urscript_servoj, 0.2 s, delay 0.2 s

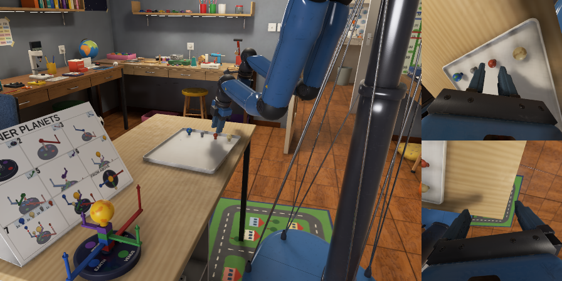R joints 12 4 111 0 -106 133, 476 -298 139, 16 -3 -99, 56 -82 12, 94. L joints -38 13 84 -2 -79 97, 489 -87 64, 27 -16 -95, -82 48 -32, 30. Torso joints 688. Base. Camera -106 1075 535, 44 -81 -38, -88 -48 2
servoj([0.2076, 0.0764, 1.9409, 0.0039, -1.8490, 2.3270]) # right
rq_move(0) # right
servoj([-0.6557, 0.2320, 1.4719, -0.0412, -1.3854, 1.6932]) # left
rq_move(174) # left
set_torso([0.688])
set_base([0.000, 0.000, 0.0000])

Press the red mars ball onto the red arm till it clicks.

servoj([-0.6553, 0.2408, 1.4423, -0.0423, -1.3647, 1.6981]) # left
set_base([0.000, 0.000, 0.0005])
